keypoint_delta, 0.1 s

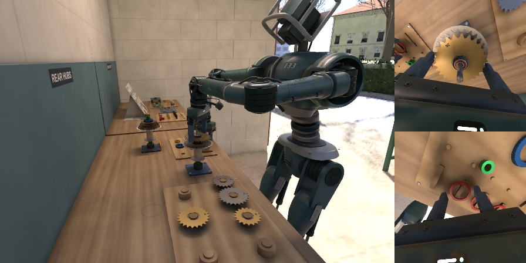R 30 427 1141, 0 100 0, -85 0 53, 56. L -4 301 909, -5 100 3, -46 0 -89, 104. Base. Camera 453, -1 30 95, 100 2 0

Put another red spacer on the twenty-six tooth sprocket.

R500504500 L498502499506500508497500491 B500500500
